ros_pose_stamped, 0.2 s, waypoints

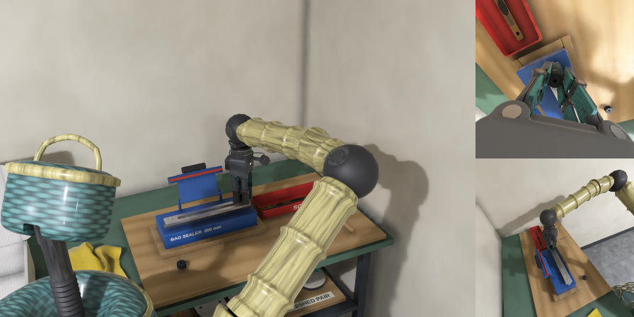R 776 -91 954, 0 0 -100, -100 1 0, 22. Camera -472 -502 1777, 84 28 -47, 30 -95 -3
pose: {position: {x: 0.7759, y: -0.0908, z: 0.9541}, orientation: {x: -0.703, y: 0.711, z: 0.000, w: 0.000}}
gripper: {position: 0.0223}

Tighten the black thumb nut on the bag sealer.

pose: {position: {x: 0.7762, y: -0.0906, z: 0.9539}, orientation: {x: -0.703, y: 0.711, z: 0.000, w: 0.000}}
gripper: {position: 0.0344}
